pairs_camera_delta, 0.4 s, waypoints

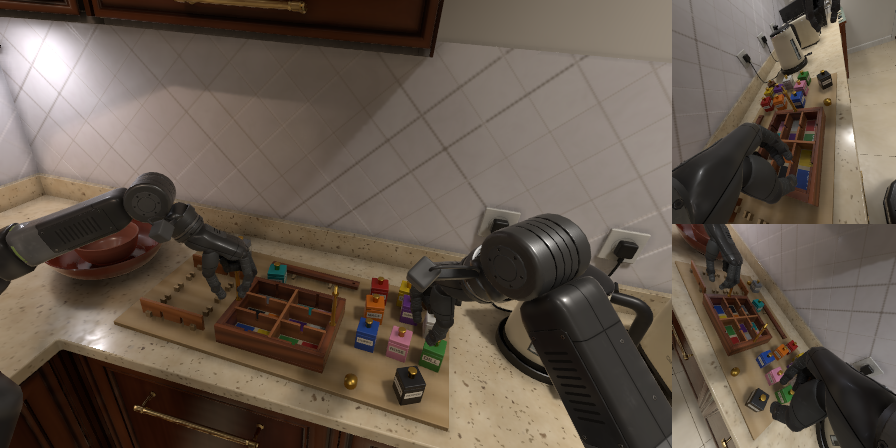R 130 149 506, -9 87 49, -24 -49 84, 16, tips 15 25 124, 15 68 126, 6 43 75, -10 40 66, -21 39 60. L -200 128 660, 1 93 36, -94 14 -33, 20, tips 15 -29 125, 23 -64 126, 6 -64 125, -10 -40 66, -22 -39 60. Base. Camera 588, 8 -87 -49

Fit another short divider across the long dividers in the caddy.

R: position x=-1 y=+0 z=+0 rotation rx=+0.0 ry=+0.0 rz=-0.1 grip=-1 thumb thumb_x=+1 thumb_y=+1 thumb_z=+0 index index_x=+0 index_y=+1 index_z=-1 middle middle_x=+0 middle_y=+0 middle_z=+0 ring ring_x=+0 ring_y=+0 ring_z=+0 little little_x=+1 little_y=+0 little_z=+0 | L: position x=-75 y=+9 z=+15 rotation rx=-1.2 ry=-22.7 rz=-13.5 grip=+1 thumb thumb_x=+0 thumb_y=+0 thumb_z=+0 index index_x=+0 index_y=+0 index_z=+0 middle middle_x=+0 middle_y=+0 middle_z=+0 ring ring_x=+0 ring_y=+0 ring_z=+0 little little_x=+0 little_y=+0 little_z=+0
